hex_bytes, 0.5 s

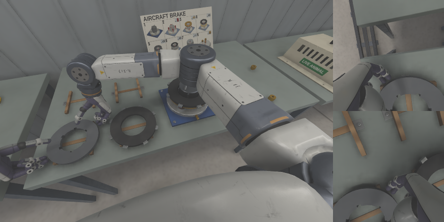R -303 421 268, -52 64 -56, 43 77 47, 70, tips 15 4 125, 23 89 126, 7 89 125, -10 40 66, -22 39 60. L -414 421 149, 52 64 56, 44 -77 47, 70, tips 15 -4 124, 24 -89 126, 6 -89 125, -10 -40 66, -21 -39 60. Base. Head -17 53. Camera 476, 0 80 61, 100 0 0

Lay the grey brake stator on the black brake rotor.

8037698B77F880280245F8008008008008008008008008008008008008008008007F88938B680080080045D800800800800800800800800800800800800800800800800800800800800
